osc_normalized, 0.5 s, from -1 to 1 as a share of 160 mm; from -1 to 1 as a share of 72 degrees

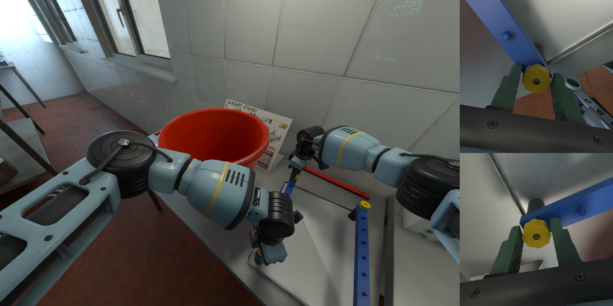R 636 -288 100, 0 0 -100, -71 70 0, 34. L 343 -96 102, 0 0 -100, -98 -19 0, 37. Base. Head 0 40. Camera 178 0 615, 77 0 -64, 0 -100 0

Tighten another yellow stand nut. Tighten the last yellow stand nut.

[0.000, 0.000, 0.000, -0.001, -0.004, -0.044, 0.27, 0.004, 0.004, 0.000, 0.005, -0.002, -0.050, 0.27, 0.000, 0.000, 0.000, 0.000, 0.000]
